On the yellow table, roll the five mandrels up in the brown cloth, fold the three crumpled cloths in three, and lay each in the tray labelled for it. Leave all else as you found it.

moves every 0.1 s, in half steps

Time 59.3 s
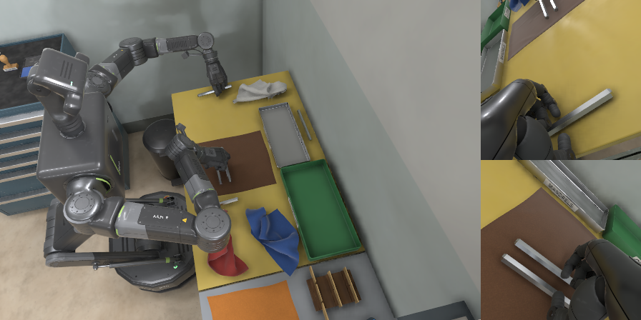C559 R463754395499600500596501529009t517530607i518564608m507543574r490540566l479539559e470701314 L456763496499600500466500594013t517473607i518433608m506457574r490460566l479461559e376715510

R506448472
R515452449
R525454428500502500500
R530458408
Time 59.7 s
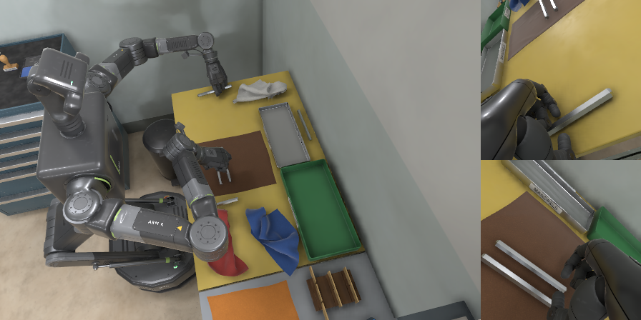C559 R465746388499600500596501529009t517530607i518564608m507543574r490540566l479539559e469695304 L456763496499600500466500594013t517473607i518433608m506457574r490460566l479461559e376715510

R532460398500502500500
R533466394500502500500
R535470396
R533474403500502500500
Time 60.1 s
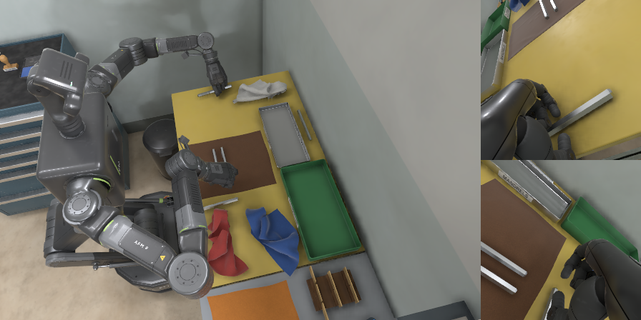C559 R471739370499600500596501528009t517530607i518564608m507543574r490540566l479539559e459691281 L456763496499600500466500594013t517473607i518433608m506457574r490460566l479461559e376715510

R532474410500502500500
R533474414500504500500
R535476413
R535480413
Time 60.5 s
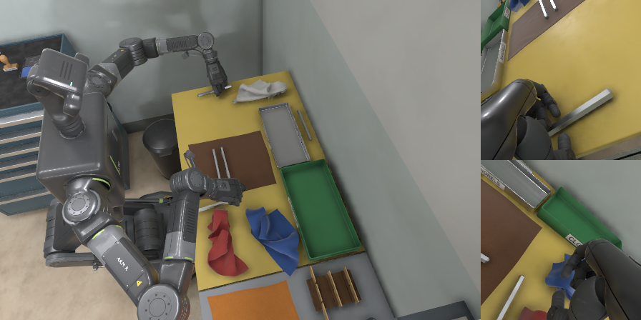C559 R479734350499600500597501526009t517530607i518564608m507543574r490540566l479539559e446689265 L456763496499600500466500594013t517473607i518433608m506457574r490460566l479461559e376715510

R538480413499502499500
R536484417
R535486421500502500500
R532490430500502500500
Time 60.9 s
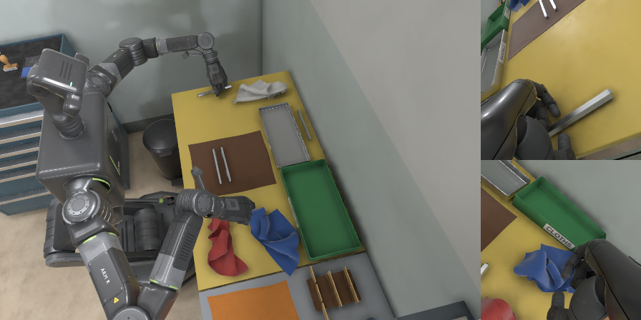C559 R485731336500600500597500525009t517530607i518564608m507543574r490540566l479539559e433689255 L456763496499600500466500594013t517473607i518433608m506457574r490460566l479461559e376715510

R527490439
R522494451500502500500
R517496463
R510498479
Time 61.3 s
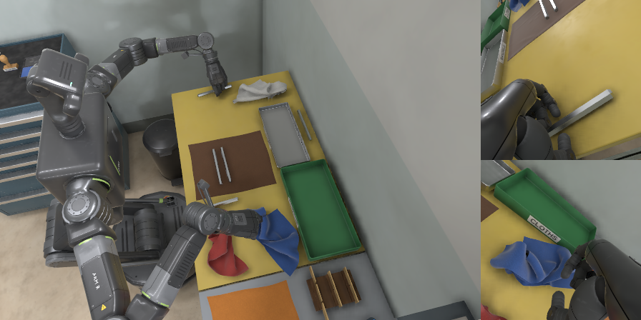C559 R490730325499600500597501524009t517530607i518564608m507543574r490540566l479539559e426690251 L456763496499600500466500594013t517473607i518433608m506457574r490460566l479461559e376715510

hold
hold
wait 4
R499498501
hold
